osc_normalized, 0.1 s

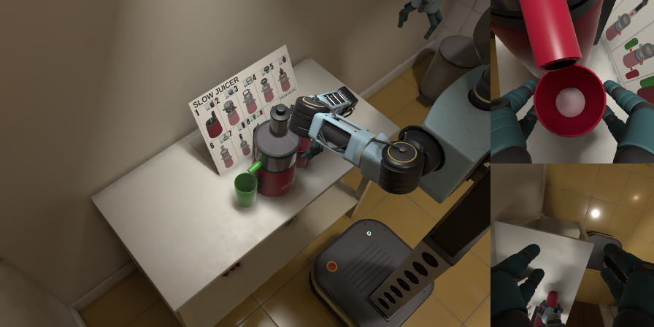R 424 -361 352, 0 0 -100, -97 -25 0, 78, tips 19 -47 131, 19 47 131, -19 47 131, -19 -47 131. L 434 122 93, 17 58 -80, 96 -27 1, 78, tips 19 46 131, 19 -49 131, -19 -48 131, -19 44 131. Base. Camera -89 826 1337, 40 -35 -85, -64 -77 1

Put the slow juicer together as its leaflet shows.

[0.000, 0.000, 0.000, 0.000, 0.000, 0.000, -0.40, 0.000, 0.000, 0.000, 0.000, 0.000, 0.000, 0.000, 0.000, 0.000, 0.000, 0.000, 0.000, -0.003, -0.010, 0.007, 0.000, 0.000, 0.000, -0.40, 0.000, 0.000, 0.000, 0.000, 0.000, 0.000, 0.000, 0.000, 0.000, 0.000, 0.000, 0.000, 0.000, 0.000, 0.000]
